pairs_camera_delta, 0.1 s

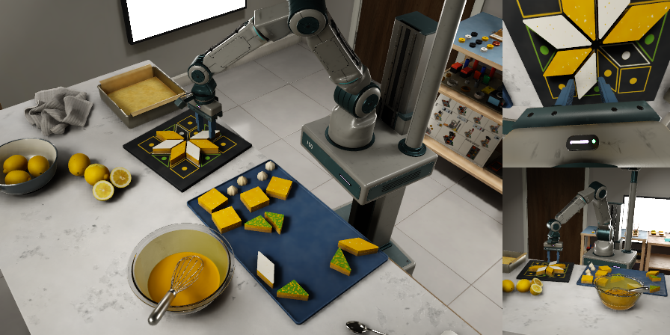R -144 -119 1560, -1 74 67, -72 -47 51, 45. Base. Camera 1004, 1 -74 -67

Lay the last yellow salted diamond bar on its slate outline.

position x=+10 y=-7 z=-18 rotation rx=+0.0 ry=+0.6 rz=+0.5 | base forward=+0 left=+0 turn_left=+0.0
